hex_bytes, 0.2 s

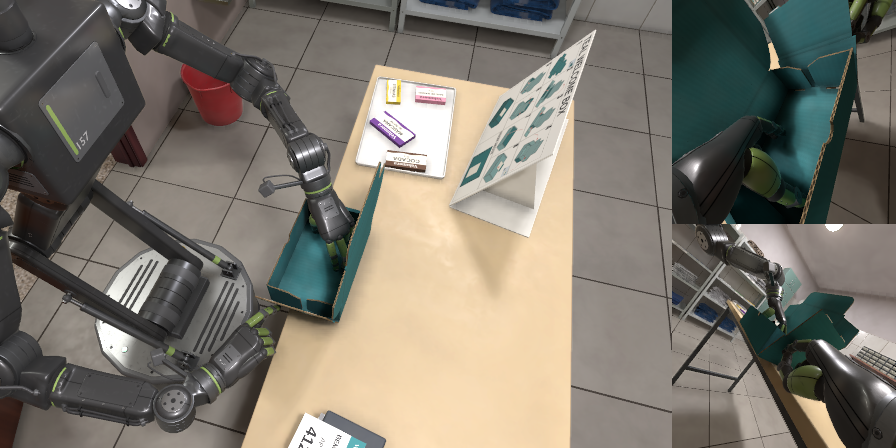R -137 953 363, 47 75 47, 51 -66 55, 0, tips 33 78 95, 28 106 122, 5 41 64, -10 38 59, -22 38 55. L -17 944 566, 0 100 0, -50 1 86, 93, tips 15 7 124, 24 -100 126, 5 -103 124, -10 -41 64, -22 -40 58. Base. Camera 1759, 0 83 55, 100 0 0

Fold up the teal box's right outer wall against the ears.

7AE8BD7EB8049286D0FFF8008008008008008008008008008008008008008008007FD7FD8028008008000B4800800800800800800800800800800800800800800800800800800
